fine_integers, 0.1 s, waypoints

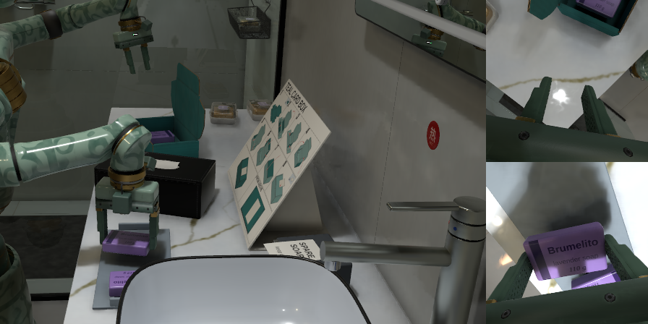R 298 -592 52, 0 0 -100, 84 -55 0, 88. L 582 213 190, 17 -12 -98, -98 -11 -16, 40. Base. Camera -16 -1657 658, 43 82 -37, 89 -45 5
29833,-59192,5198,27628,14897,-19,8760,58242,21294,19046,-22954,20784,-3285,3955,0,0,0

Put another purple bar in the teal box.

29897,-59107,8036,27678,14909,-123,8259,58301,21313,19025,-22947,20787,-3302,3955,-1,7,4
